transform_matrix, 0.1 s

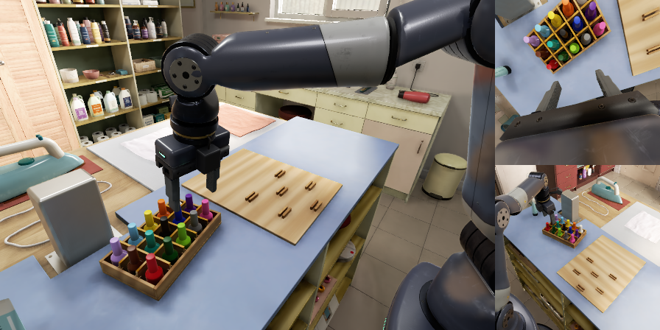R 521 251 200, 14 -1 -99, -8 -100 0, 69. Base. Camera 205 499 492, 53 -68 -51, -78 -63 2
matrix: 0.987 -0.084 0.140 0.521 -0.083 -0.996 -0.010 0.251 0.141 -0.001 -0.990 0.200; gripper: 0.069
base: 0.000 0.000 0.000

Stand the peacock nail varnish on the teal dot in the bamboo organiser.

matrix: 0.987 -0.084 0.136 0.516 -0.083 -0.996 -0.012 0.249 0.137 0.001 -0.991 0.200
